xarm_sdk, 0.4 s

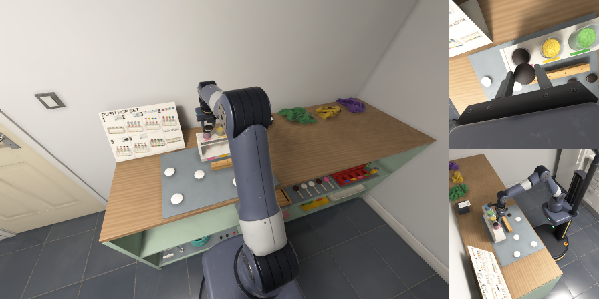R 666 27 252, 26 1 -97, 1 -100 -1, 44. Base. Head -17 46. Camera 19 131 743, 67 -20 -72, -28 -96 0
arm.set_servo_cartesian([665.6, 27.4, 252.0, -179.5, -15.2, 0.7])
arm.set_gripper_position(340)
base.move(0.0, 0.0, 0.0)
head.move(-16.6, 45.7)

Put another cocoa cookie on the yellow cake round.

arm.set_servo_cartesian([699.6, -44.5, 242.5, -179.6, -15.3, 0.6])
arm.set_gripper_position(317)
base.move(0.0, -0.1, 0.0)
